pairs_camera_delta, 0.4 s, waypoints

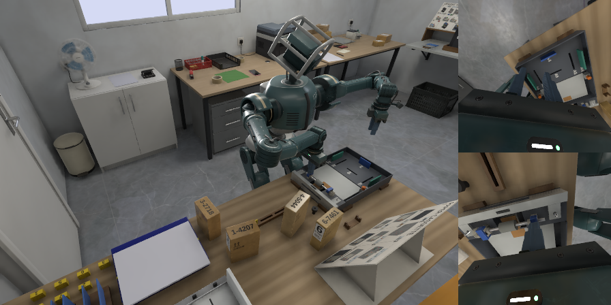R 384 85 1189, 8 77 63, -51 -52 69, 0. L 703 -111 1246, 2 79 61, -20 60 -78, 35. Base. Camera 1673, -2 -79 -61

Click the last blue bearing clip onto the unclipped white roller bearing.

R: position x=+1 y=+7 z=+5 rotation rx=-2.2 ry=-2.3 rz=+3.0 | L: position x=+0 y=+0 z=+0 | base forward=+0 left=+0 turn_left=+0.0
